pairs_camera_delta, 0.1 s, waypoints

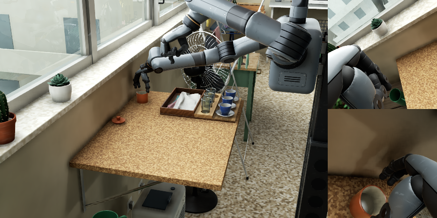R -115 -114 2112, 0 92 39, -63 -30 71, 75, tips 17 1 124, 28 92 124, 6 92 125, -13 40 67. L 30 -171 1398, -1 92 39, 100 1 -2, 0, tips 23 -44 81, 23 -47 124, 6 -44 75, -13 -40 67. Base. Camera 794, 0 -92 -39

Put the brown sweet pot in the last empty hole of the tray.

R: position x=+0 y=+3 z=+1 grip=-1 thumb thumb_x=+0 thumb_y=+0 thumb_z=+0 index index_x=+0 index_y=+0 index_z=+0 middle middle_x=+0 middle_y=+0 middle_z=+0 ring ring_x=+0 ring_y=+0 ring_z=-1 | L: position x=+0 y=+0 z=+0 rotation rx=-0.2 ry=+0.5 rz=+0.2 thumb thumb_x=+0 thumb_y=+0 thumb_z=+0 index index_x=+0 index_y=+0 index_z=+0 middle middle_x=+0 middle_y=+0 middle_z=+1 ring ring_x=+0 ring_y=+1 ring_z=+1 | base forward=+0 left=+0 turn_left=+0.0
